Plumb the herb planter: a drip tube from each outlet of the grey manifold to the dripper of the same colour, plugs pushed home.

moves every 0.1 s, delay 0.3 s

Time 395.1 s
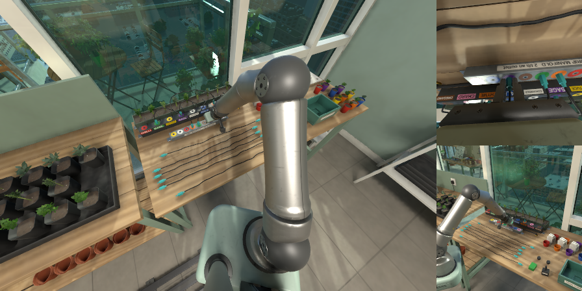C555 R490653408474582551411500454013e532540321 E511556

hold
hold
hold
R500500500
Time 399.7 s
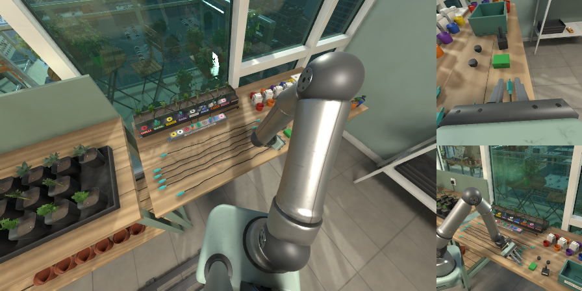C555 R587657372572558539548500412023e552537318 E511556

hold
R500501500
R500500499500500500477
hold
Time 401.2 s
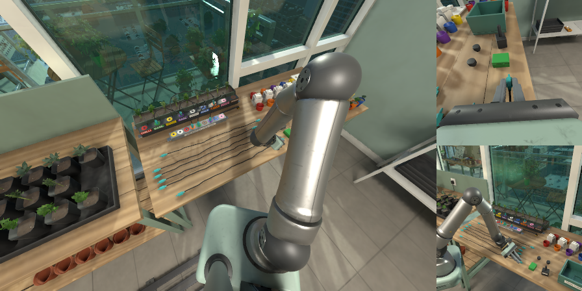C555 R587654372572559536545500411013e552536317 E511556

R474452512496516515500
R461463516496516516500
R451473519497517517500e502506511
R445484522498517518500
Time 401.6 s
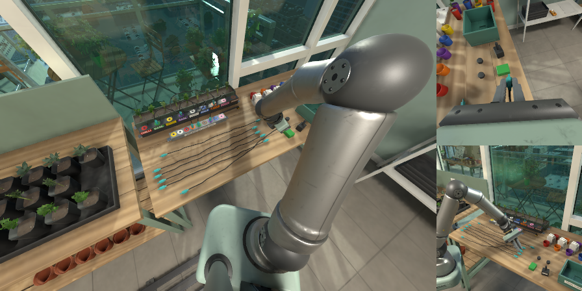C555 R583630375565574518526501403013e550524300 E511556

R442490523500518518500
R440493523501519518500
R439494524503518518500
R439495524504518518500
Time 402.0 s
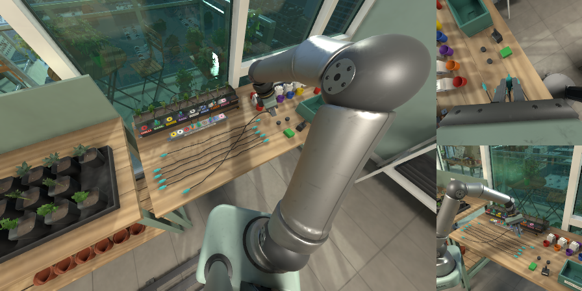C555 R563617383546589501501501400013e550526303 E511556

R438494523505519519500
R438495524507519518500
R438495523509519517500
R437495523510520517500
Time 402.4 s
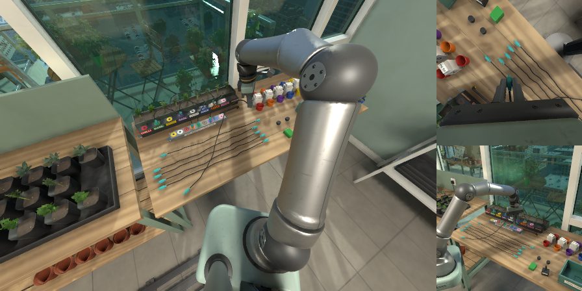C555 R536614394519598495473501404013e548532313 E511556

R438494522511520517500
R439496522512519515500
R439498521514519514500
R440505520515519513500
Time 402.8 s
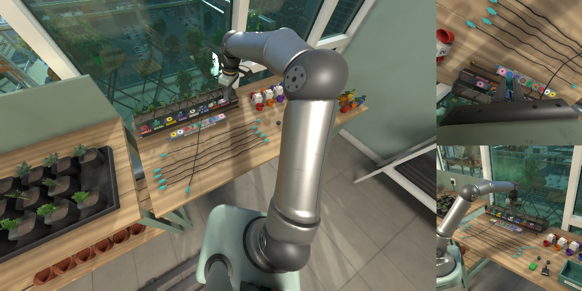C555 R508611405493600506445501416013e543536318 E511556

R444512519515518512500
R453527517514516510500
R464540514512514508500
R478549511509510505500
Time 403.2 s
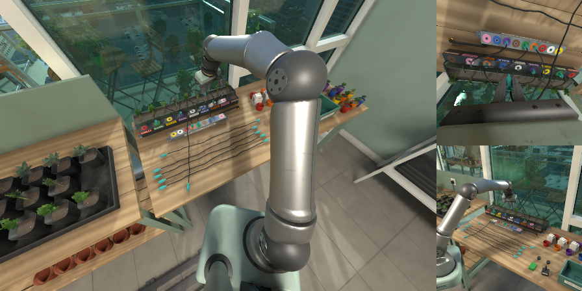C555 R481610414477593530423501436013e534536318 E511556

R488553508505505502500
R495547505
R499537504
R500523502
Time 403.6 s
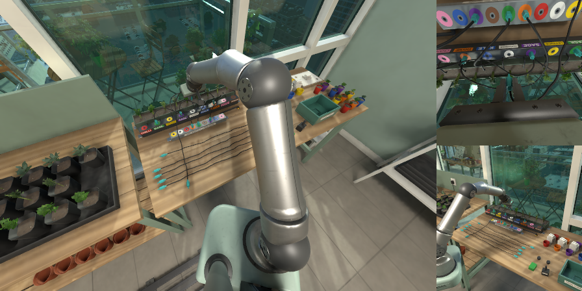C555 R464626421474583550411500453013e522541320 E511556

R500512501
R500505500
hold
hold
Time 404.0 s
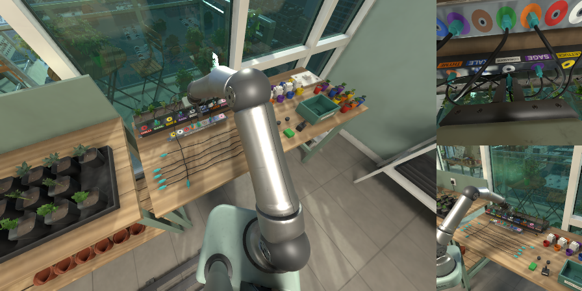C555 R462642423474582551411501455013e517548325 E511556

hold
hold
hold
hold
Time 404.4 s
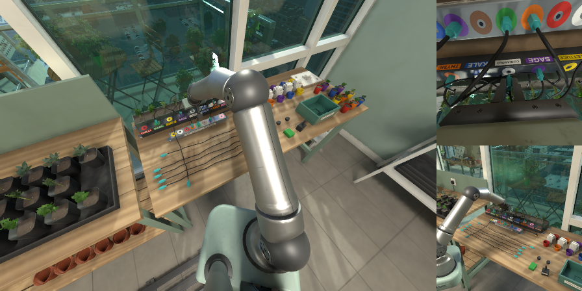C555 R462643423475582551411501455013e516548326 E511556

hold
R500502499
R501504499
R501506499
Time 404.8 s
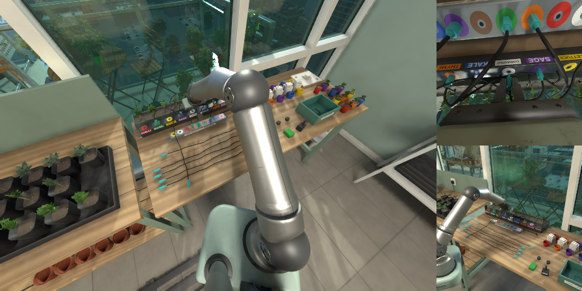C555 R462643423475582551411501455013e516548326 E511556

R500508499
R500512499499500500500
R501517499498500499500
R501522498496500498500
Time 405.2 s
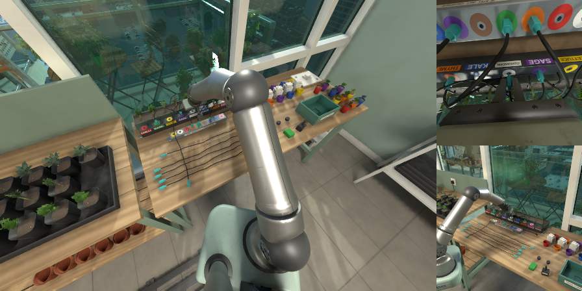C555 R463645423475582551411501455013e516549326 E511556

R501526497495500498500
R501526497495500498500
R502520497
R501509498498500499500
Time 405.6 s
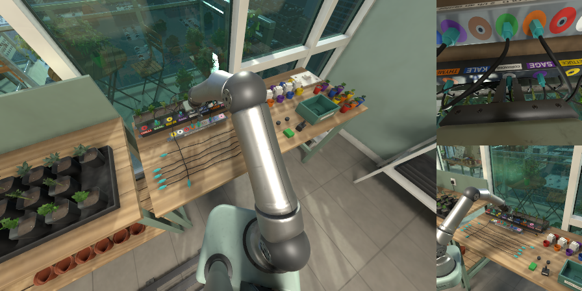C555 R462647423475582551411501455013e515550328 E511556

R500498500501500500500
R500496500
R500495500
hold
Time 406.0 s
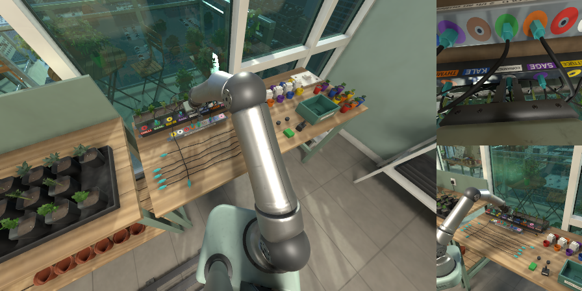C555 R462648423474582551411500455013e515550327 E511556

hold
R500499499500500500500
hold
hold
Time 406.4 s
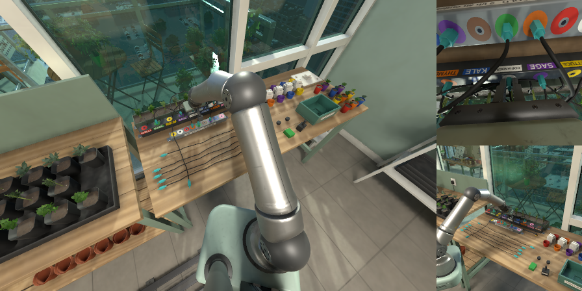C555 R463648422475582551411501454013e515550327 E511556

hold
R500500500
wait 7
R500500500500500500510
hold
hold
hold
R500499500
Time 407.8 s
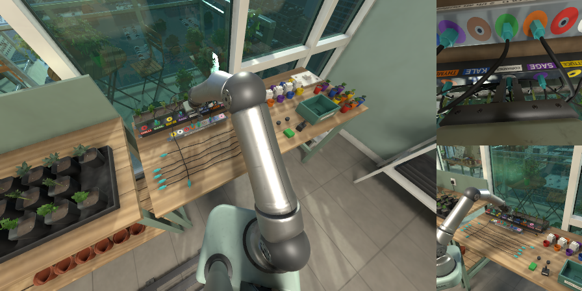C555 R463648423475582551411501455013e515550327 E511556

R501492499501500501500
R502483497
R503469493497501498500
R504456489492502496500
R505449480487502494500
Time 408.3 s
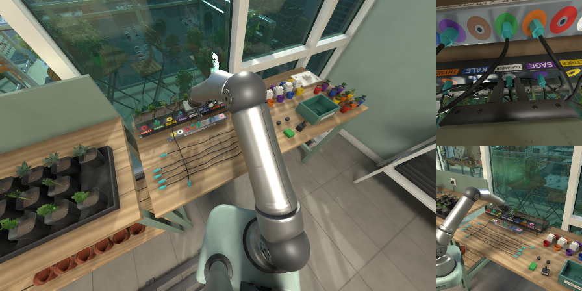C555 R463646422474582552411501455023e516549326 E511556

R505451470483503492500
R503462455480504490500
R503475442478504490500
R502490435477504490500
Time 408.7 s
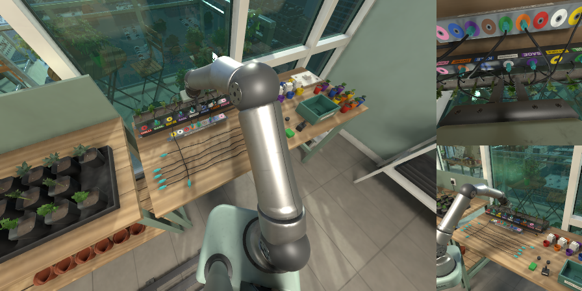C555 R464629417480588543410500457023e519542320 E511556

R502502431477504490500
R501508429477504491500
R502509428477504491500
R501511429476504491500
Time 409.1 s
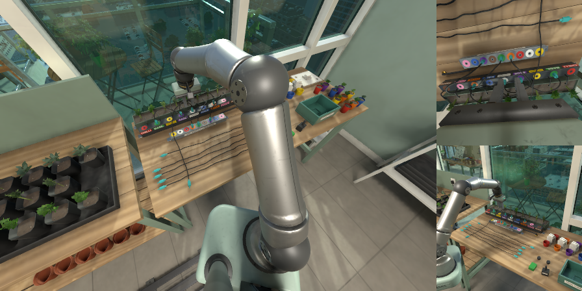C555 R466617394495599514408500462023e518536313 E511556

R501511429476504492500
R501511429476504492500
R501512430476504492500
R501519434476504493500
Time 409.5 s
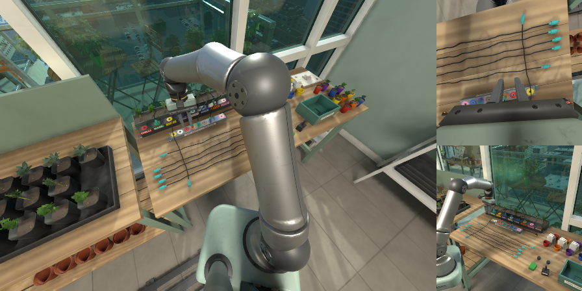C555 R466620362507598480405500468023e516533309 E511556

R502525438477504494500
R501536450478504494500
R500546462479504494500
R500548477483503496500
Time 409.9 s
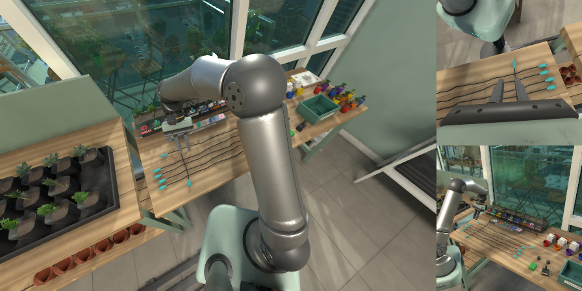C555 R466626332515583447404500473023e514533309 E511556

R500543488488502498500
R501531496494501499500
R500519499498501499500
R500508499
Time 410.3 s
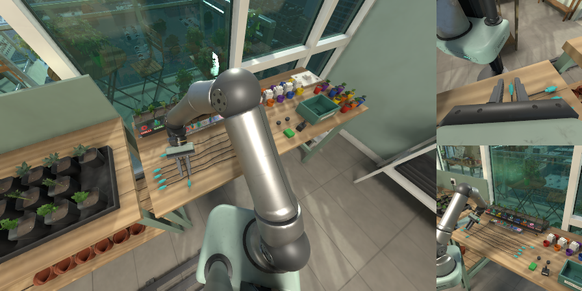C555 R466644315517562424402500478023e509545320 E511556

hold
hold
R500505500
R500510500
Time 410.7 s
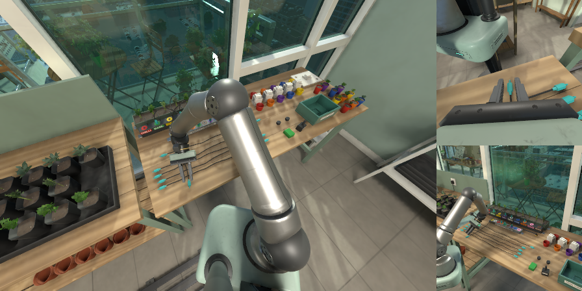C555 R467654314517557420402500480023e506553325 E511556

R500514500
R500515500500501501500
R500511500
R500506500500500500500
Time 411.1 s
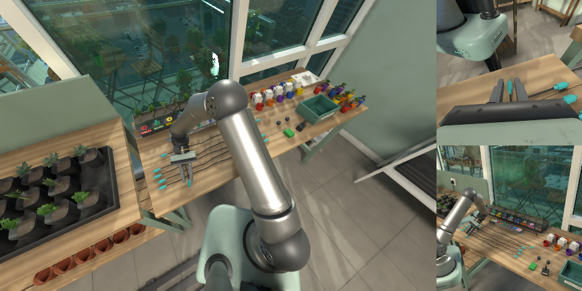C555 R467656314517557420402500480023e505554326 E511556

R500503500
hold
hold
R500499500500500500477
